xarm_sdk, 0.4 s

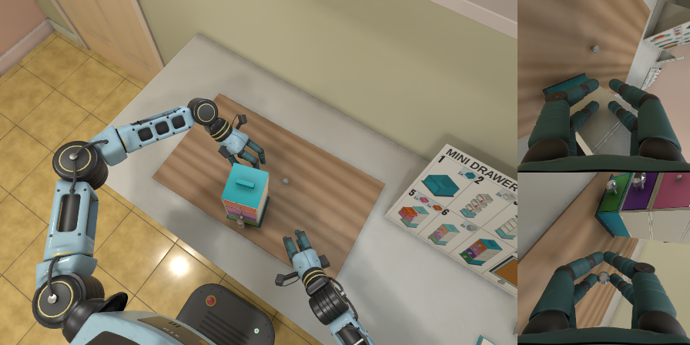R 435 -70 933, 50 62 -60, 39 46 80, 0, tips 18 -6 131, 19 7 131, -19 16 131, -19 -17 131. L 557 122 984, -3 -72 -69, 18 -69 71, 12, tips 19 14 131, 19 -14 131, -19 -15 131, -19 15 131. Base. Camera 253 -72 1855, 31 19 -93, 51 -86 0
right.set_servo_cartesian([434.7, -70.2, 932.5, 127.0, -0.6, 140.7])
right.set_gripper_position(0)
right.move_thumb(18.3, -6.4, 130.7)
right.move_index(18.6, 6.5, 130.7)
right.move_middle(-18.6, 15.6, 130.7)
right.move_ring(-18.6, -16.9, 131.2)
left.set_servo_cartesian([556.7, 122.1, 984.3, 134.4, 8.4, 5.9])
left.set_gripper_position(95)
left.move_thumb(18.6, 14.4, 131.1)
left.move_index(18.6, -14.3, 130.7)
left.move_middle(-18.6, -14.6, 130.8)
left.move_ring(-18.6, 14.5, 131.4)
base.move(0.0, 0.0, 0.0)

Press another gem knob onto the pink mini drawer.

right.set_servo_cartesian([393.6, -14.1, 949.9, 129.0, 13.9, 154.8])
right.set_gripper_position(3)
right.move_thumb(18.3, -4.1, 129.1)
right.move_index(18.6, 2.7, 129.2)
right.move_middle(-18.6, 10.3, 129.0)
right.move_ring(-18.6, -11.9, 129.8)
left.set_servo_cartesian([556.8, 122.3, 984.3, 134.4, 8.4, 5.9])
left.set_gripper_position(99)
left.move_thumb(18.6, 14.6, 131.1)
left.move_index(18.6, -14.6, 130.8)
left.move_middle(-18.6, -14.7, 130.8)
left.move_ring(-18.6, 14.7, 131.3)
